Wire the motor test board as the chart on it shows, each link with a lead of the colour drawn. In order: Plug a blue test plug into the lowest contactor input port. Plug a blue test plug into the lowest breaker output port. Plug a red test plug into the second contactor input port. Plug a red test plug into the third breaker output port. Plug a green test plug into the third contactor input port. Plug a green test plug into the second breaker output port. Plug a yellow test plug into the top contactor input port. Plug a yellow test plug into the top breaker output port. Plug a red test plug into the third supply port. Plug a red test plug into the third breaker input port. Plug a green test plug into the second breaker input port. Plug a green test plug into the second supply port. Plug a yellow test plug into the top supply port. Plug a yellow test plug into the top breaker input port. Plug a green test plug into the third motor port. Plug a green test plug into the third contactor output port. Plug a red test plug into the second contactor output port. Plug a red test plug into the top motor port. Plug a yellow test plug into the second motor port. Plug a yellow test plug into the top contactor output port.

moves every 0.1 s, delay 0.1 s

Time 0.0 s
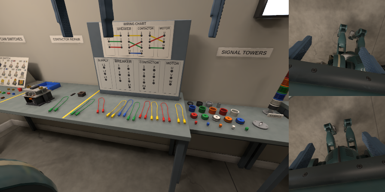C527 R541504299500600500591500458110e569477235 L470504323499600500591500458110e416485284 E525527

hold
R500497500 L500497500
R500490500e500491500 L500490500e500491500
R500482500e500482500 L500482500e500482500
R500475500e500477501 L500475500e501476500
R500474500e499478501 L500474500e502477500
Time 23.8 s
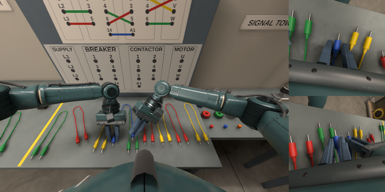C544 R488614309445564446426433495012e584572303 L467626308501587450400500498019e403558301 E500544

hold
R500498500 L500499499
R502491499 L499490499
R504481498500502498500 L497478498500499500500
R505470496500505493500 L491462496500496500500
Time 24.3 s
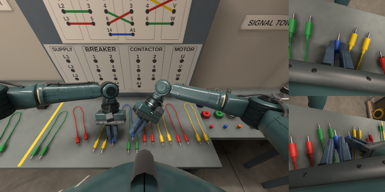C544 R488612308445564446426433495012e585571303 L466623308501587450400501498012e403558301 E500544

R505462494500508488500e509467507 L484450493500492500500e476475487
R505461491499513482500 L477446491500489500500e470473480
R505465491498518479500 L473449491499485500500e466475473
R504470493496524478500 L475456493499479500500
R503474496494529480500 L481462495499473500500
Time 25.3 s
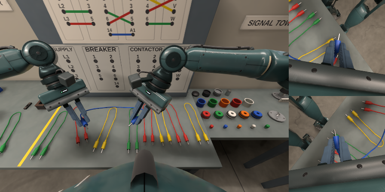C544 R492584305455586475430484569012e591539306 L452584304536587466431500428012e376541276 E500544

R503488507492538496500e509479492 L503489507500462500500
R503491509493538497500e510477491 L504491510499462500500
R503493511493539498500 L504493512499461499500e492495479
R503495513493539499500 L504495513499461499500
R503497515494539500500 L503497515499461500500
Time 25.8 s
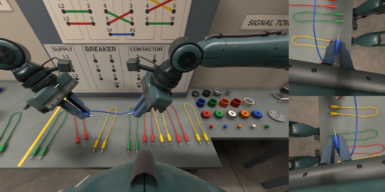C544 R494579309450587497490498599012e596528302 L453579309550586495492499400012e370540264 E500544

R504500517496539501500 L503499517498461500500
R504501519496539501500 L504501519498461499500
R504502520497539501500 L504503520498461498500
R504505522497539502500e487486502 L504504521498461498500
R504508523497539502500 L505507524497461497500
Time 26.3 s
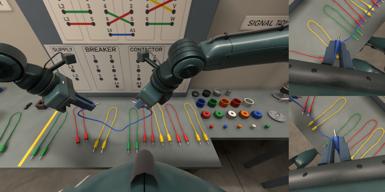C544 R496579319457587525556504583012e594521301 L455580318543586526558496418012e369539262 E500544

R503510526497539503500 L506510526497461497500e511493526
R502514529498538504500 L507514529497462496500e516495532
R500519533498536505500 L508517533498464495500
R497526536498532506500 L510525537498468494500
R495532540498527506500 L511531540499473493500
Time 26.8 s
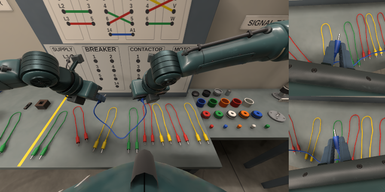C544 R496586334474586545594512531012e584519305 L459586333525586545595487471012e376538276 E500544

R494536542499522506500e479525513 L511535543499478493500
R494537543499517505500e481526511 L510536543500483494500
R495534540500510503500e482525509 L507533540500490497500
R497529534e488522506 L504528535
R498519524e494515503 L501519525
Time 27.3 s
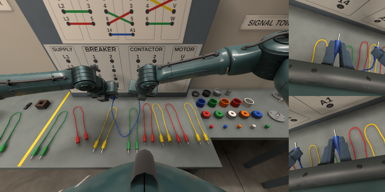C544 R493604354482585550598520501012e573532311 L463604354518585550598479501012e388545291 E500544

R499511515e495510502 L500512515
R500505507e497504501 L500505507
L500502502
hold
hold
hold
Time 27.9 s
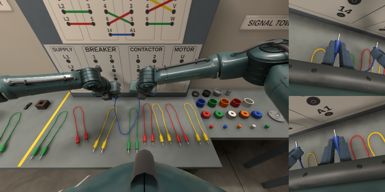C544 R493609360482585550598520501012e571537313 L464609360518585550598479501012e391548294 E500544

R499494504 L496495504500499500500
R498490508 L494492510
R498492512 L495493515500499500500
R499497514 L498498517
R500500513 L500499516
R500500511 L500500512
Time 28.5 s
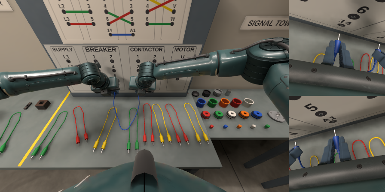C544 R492606365482585550598520501012e570536313 L462606365517585550598479502012e392547295 E500544

R500500509 L500500509
R500500507 L500500507
R500500506 L500500506
R500500506 L499500506e502496502
Re498498500 L499499505
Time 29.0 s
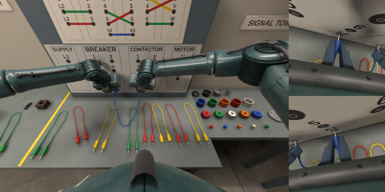C544 R492606369482585550598520501012e568538313 L462607370517585550598479502012e395548297 E500544

hold
hold
hold
R500499507 L499499507
R500499511501501500500 L499499512
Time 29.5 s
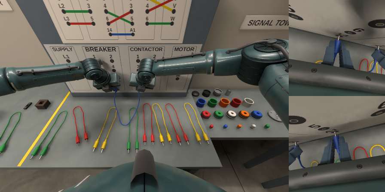C544 R492606370482585549598520501012e568537313 L462606371517585549598479502012e395546298 E500544

R500499515502501500500 L499499516503499500500
R500499515504501500500 L499499516504499500500
R500499514 L499499516505499500500
hold
hold
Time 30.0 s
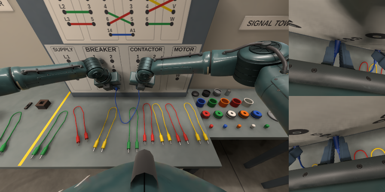C544 R492606373483585550598520501012e566538314 L462606374517585550598479502012e397547300 E500544

R500499507502500501500 L499499507502500500500
R500499503500500501514 L499499502501500499514
R500499502
L499500501
L499501500500500501500
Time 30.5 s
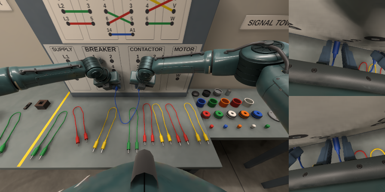C544 R492606373482585549598520500026e567538313 L462606374518584551598478502026e396546298 E500544

R499500499 L498500499
R501494493 L499493493
R503486484500499499500 L498485484500501500500
R504479467500497497500e515478495 L496479467500503502500
R506478453500494496500e518474493 L495479453500506504500
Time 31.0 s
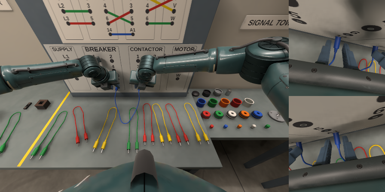C544 R493602368482585550598519502026e569536313 L461602369517585550598479501026e394545297 E500544

R509483446501488495500e524477491 L498483446501512505500
R512489446501482494500e529482489 L503490445501519506500
R517495451500475494500e534488487 L508495450500526506500
R520498457501470495500e539492484 L512498456500530505494
R523500462501467496500e544494480 L515500461501533505500
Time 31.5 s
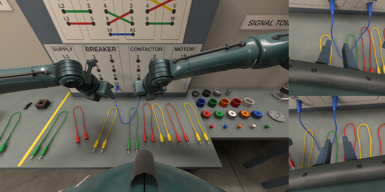C544 R499595342476586545594510532026e582526308 L462596343524586545595489470026e383541286 E500544

R523501465502465496500 L516502465502535504500
R523502468502464497500 L517502468502536503500
R522501471502464498500 L518502470502536502500
R523502473502463498500 L519503471502537502500
R522502475502463498500 L519504474502537502500
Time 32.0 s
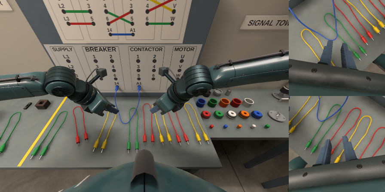C544 R511595325457586527558504581026e603525296 L471596326543586527560496420020e379541281 E500544

R521502476502462498500 L519505476502538501500
R520502478502462499500 L519506478501538501500
R520502480502461500500e514514487 L520506480501539501500e515501519
R519503481501461500500e509511492 L520507482501538500500e519501522
R518503482501461500500e503510498 L519507483501538500500
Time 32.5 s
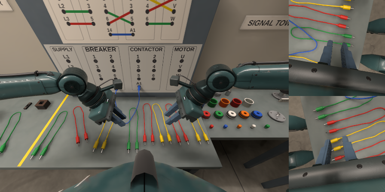C544 R522596314450586497494501600026e616531286 L481599314550587497496499400020e384543287 E500544

R517503483501461500500e500509502 L519508483501538500500
R517502485501461500500e496507506 L520508485501539500500
R517503486501462500500e494505508 L520509486500539500500
R517504487500462500500e492503510 L519509487500538500500
R517504488500461500500 L518510487500538500500
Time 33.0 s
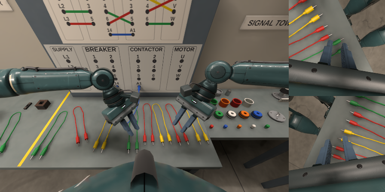C544 R531598305463586466433500574026e616535286 L492603306537586466433500426020e399546300 E500544

R516506489500461499500 L518512488501538500500
R515509492501462499500 L517514490501537500500
R512517499501464500500e481504518 L513521496500536500500
R509524507500468500500 L509527504500533501500
R505523509500478500500 L504525518500522500500e531509506
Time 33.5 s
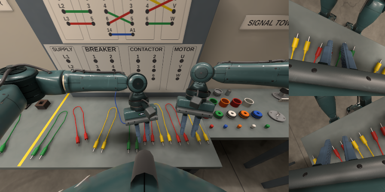C544 R539603303492587451401500516026e609537294 L500611302509586450401500483020e421551311 E500544

R502518507500488500500 L501517529501512500500e521505503
R500510504501495500500 L500509528e513501502
R500505502 L500505519
L500501509500500500500
hold
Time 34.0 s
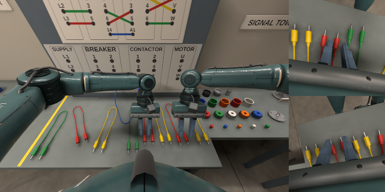C544 R539610305500587450400500499026e603540299 L500618312501587450400500499020e432554312 E500544

R500500500500500500500 L500500500
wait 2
L500503497
L500506495500499500500
L500510492500498500500
L500512492501497500500
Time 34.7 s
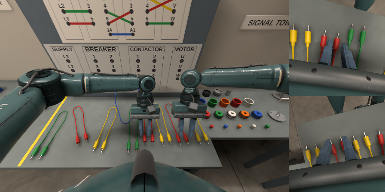C544 R539610305500587450400500499026e603540299 L500620311501587450400500498020e432555312 E500544

L500514494
L500513498
L500510500
L500506501
L500503501
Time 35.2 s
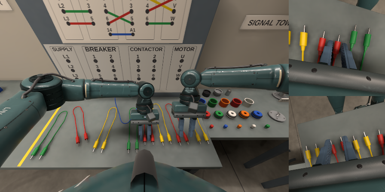C544 R539610305500587450400500499026e603540299 L500626309502587450400500496020e432559312 E500544

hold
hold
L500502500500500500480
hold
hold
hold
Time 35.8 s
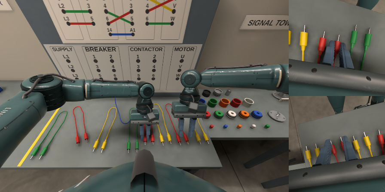C544 R539610305500587450400500499026e603540299 L500626309502587450400500496012e432559312 E500544

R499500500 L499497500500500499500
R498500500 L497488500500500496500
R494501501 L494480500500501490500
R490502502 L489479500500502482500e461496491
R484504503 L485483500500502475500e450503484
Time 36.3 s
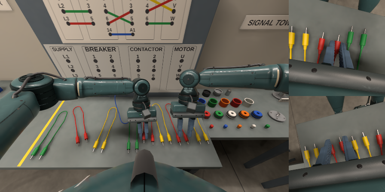C544 R538610305500587450400500499026e602540300 L499620309510586451401510497012e427558311 E500544

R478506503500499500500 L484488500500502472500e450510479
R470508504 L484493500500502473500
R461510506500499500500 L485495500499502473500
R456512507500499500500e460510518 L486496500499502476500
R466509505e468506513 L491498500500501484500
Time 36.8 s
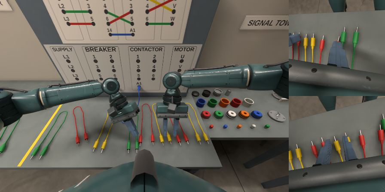C544 R523614308501586450400500497026e591543306 L490615310547573450416555500000e403563300 E500544

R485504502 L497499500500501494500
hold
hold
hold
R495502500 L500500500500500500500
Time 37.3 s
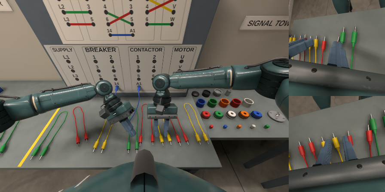C544 R517616308501586450400500497026e583545310 L489615310553568450422562501000e399566296 E500544

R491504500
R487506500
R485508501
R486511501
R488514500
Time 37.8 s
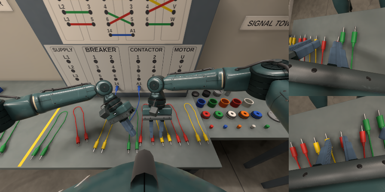C544 R511619309501586450400500497026e578547311 L489615310553568450422562501000e399566296 E500544

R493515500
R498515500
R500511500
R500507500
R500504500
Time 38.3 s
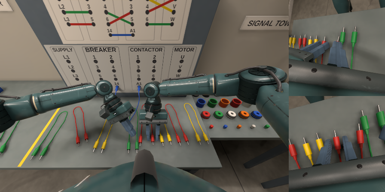C544 R509626309501586450400500497026e574552312 L489615310553568450422562501000e399566296 E500544

hold
hold
R501502500500501500474 L500500500500500500520
Re499496501
hold
hold
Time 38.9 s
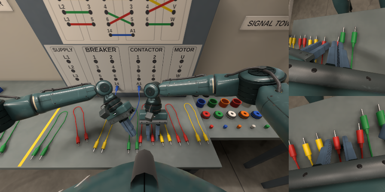C544 R509626309501586449400500498026e574552312 L489615310553568450422562501007e399566296 E500544

hold
hold
hold
hold
R500496500500500502500
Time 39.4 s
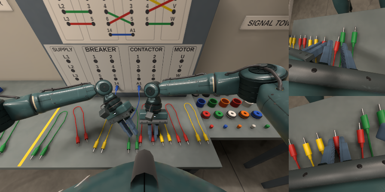C544 R509625309501586450400500498012e574551312 L489615310553568450422562501020e399566296 E500544

R502487500500500504500 L500501500500500501500
R507479500500500511500 L501501500500500504500
R514479500500500519500 L503501500500500507500
R520483500500500526500 L504502500500500511500
R521489500499500529500 L505503500501500516500
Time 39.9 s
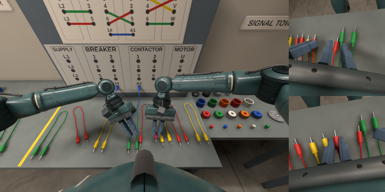C544 R513618309484585450402480498012e585550309 L490615310549572450418557501020e400565298 E500544

R520492500499500528500e546515470 L507504499501501521500
R519495501499500526500e539513470 L509504500501501525500
R516497501500500523500 L510505500501501527500
R512499500500500517500 L509505500501501527500e545483520
R507499500500500510500 L507503499501500522500e540486515
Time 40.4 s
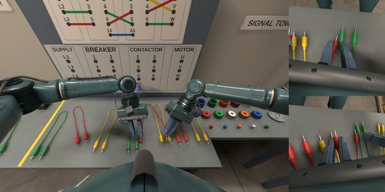C544 R522615309448568449421438498012e607557294 L494618309515585450402519503020e415559307 E500544

R503499500500500505500 L504501500501500515500
L502501500500500508500
hold
R500500500
hold
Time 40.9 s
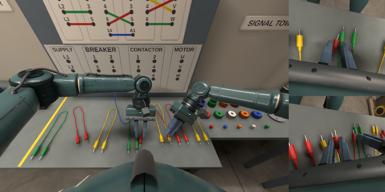C544 R523614309443565449426433498012e611559291 L496618309498587450400500503020e428555312 E500544

hold
L501504498500504500500
L502508496500508500500
L503510496500509500500
L502510497500507500500
L501509498500504500500
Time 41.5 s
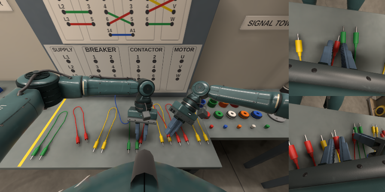C544 R523614309443565449425433498012e610559291 L496621308494587450401500513020e431556312 E500544

L501507499500502500500
L503504500
L505502499
L506502499
L506503499
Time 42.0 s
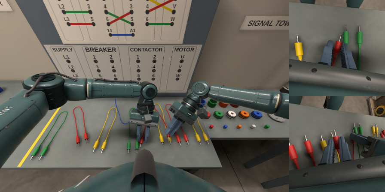C544 R523614309443565449425433498012e611559291 L498624307492586450401500516020e433558312 E500544

L504504499
L502505500
L501505500
L501504500
hold
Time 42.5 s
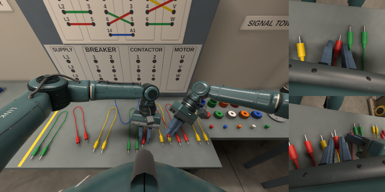C544 R523614309443565449425433498012e611559291 L499626307492586450401500516020e435559312 E500544

hold
L500503500500500500480
hold
hold
hold
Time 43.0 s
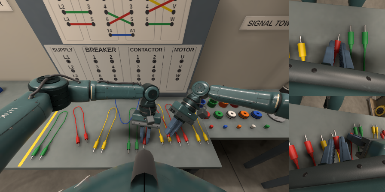C544 R523614309443565449425433498012e610559291 L500626307493586450401500516012e435560312 E500544

R501495500 L498497499
R503487499500501499500 L498487498500499500500e494490501
R505475497500503496500 L496470497500496500500e488480502
R506465494500506491500 L491455495500491500500
R507462493499509486500 L485447494500485500500
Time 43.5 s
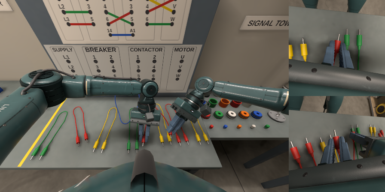C544 R525608308444567451423436501012e612556289 L498618306494587450401500512012e433556312 E500544

R507464492497513481500 L481447494500480500500
R505469492496518479500e504469498 L480452494500475500500e455476488
R502472494494523479500 L481458496499470500500e453478484
R498475497493529482500 L482464498499466500500
R495478499493533485500 L485472501499464500500
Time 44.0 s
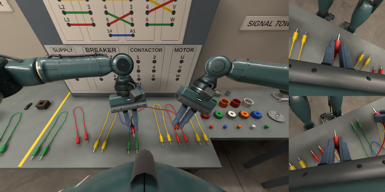C544 R527591305457581461411467530012e616542287 L489594304516587453405500469012e412544308 E500544

R494481500492536488500 L487477502500462500500e461488475
R492482502492537491500 L489480503500462500500e463486473
R491484504492538493500e503484493 L490483504500462500500e467488473
R490486506492538495500e502483494 L490486507499462500500e471490473
R489488508493539497500e501484495 L489489509499461500500e473491472
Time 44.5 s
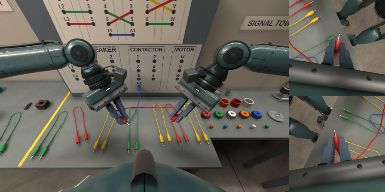C544 R524581306453586480444488582012e617533284 L483582305542587473445500416012e392537295 E500544

R487490509494539498500e499485497 L487492511499461500500e476493473
R486491511494539499500e496484500 L486494512499461500500e480494474
R486493513495539500500e492482503 L485496514499461500500e483496476
R485495516496539500500 L485499516498461500500e487496481
R484496517497539501500 L484501518498461500500e489496484
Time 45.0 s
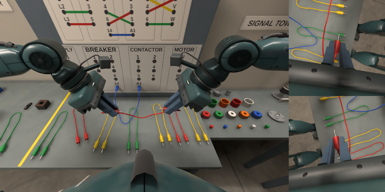C544 R517577311450587506509498600012e616524283 L476579311550586504511498401012e380533281 E500544

R483497519498539501500 L482503520498461499500e493497487
R483498520499539501500 L482504521498461499500
R482499522499539500500 L482504523498461498500
R482499524499539500500 L483504526498462498500
R482498528500538500500 L484505529498463497500
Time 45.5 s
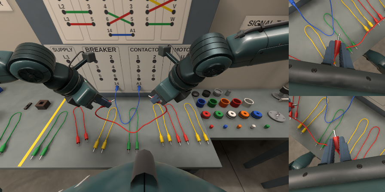C544 R508576322465587535571500571012e602511291 L467580322539586533572494431012e377532276 E500544

R481496532500537501500 L486506532498464496500
R480494537500534501500e449487516 L490505538498466495500e511497516
R480493542500530500500e450491514 L494505544498470494500e515496520
R481494548500525500500e453499513 L498507549499474493500e518499523
R483501552500521500500e458509514 L501513552500479493500e520505525
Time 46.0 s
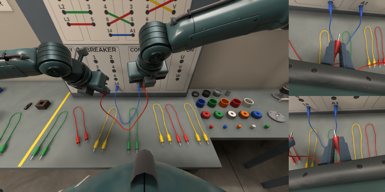C544 R498574341491587549598500518012e576504301 L461583342521586547597485483012e381531283 E500544

R487510549500515500500e466516514 L502519549500486495500e521509523
R492519542e478520513 L503523541500493498500e519511519
R497521531 L502522530e514510515
R500516520 L502516520
R501508511 L500508511
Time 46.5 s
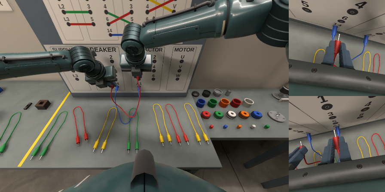C544 R493580362500587550600500501012e560511307 L462593362517585550598480501012e391535293 E500544

R501503504
L500500500
hold
hold
R500501504 L501500504
R500501508500501500500 L501499508500499500500
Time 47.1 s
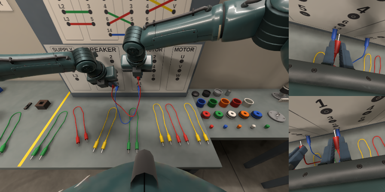C544 R493581363500587550600500501012e560514308 L462594364517585550598480501012e392536295 E500544

R500501511 L501499510
R500500510 L500500510
R500500510 L500500511
R500500511 L500500511
R500500512 L500500512
